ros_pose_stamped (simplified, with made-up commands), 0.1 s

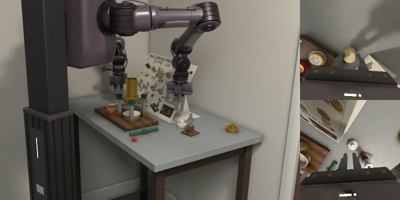R 455 -198 92, 0 0 -100, 39 -92 0, 16. L 512 243 49, 0 0 -100, 97 25 0, 40. Base. Camera -910 -1163 630, 74 61 -29, 64 -76 2
right_pose: {position: {x: 0.4553, y: -0.1982, z: 0.0924}, orientation: {x: -0.980, y: -0.200, z: 0.000, w: 0.001}}
right_gripper: {position: 0.0156}
left_pose: {position: {x: 0.5116, y: 0.2430, z: 0.0490}, orientation: {x: 0.611, y: 0.791, z: -0.001, w: 0.002}}
left_gripper: {position: 0.0403}
base: {forward: 0.0000, left: 0.0000, turn_left: 0.000}

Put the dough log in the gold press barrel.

right_pose: {position: {x: 0.4554, y: -0.1981, z: 0.0924}, orientation: {x: -0.980, y: -0.200, z: 0.000, w: 0.001}}
left_pose: {position: {x: 0.5114, y: 0.2432, z: 0.0483}, orientation: {x: 0.611, y: 0.791, z: -0.001, w: 0.001}}
left_gripper: {position: 0.0371}
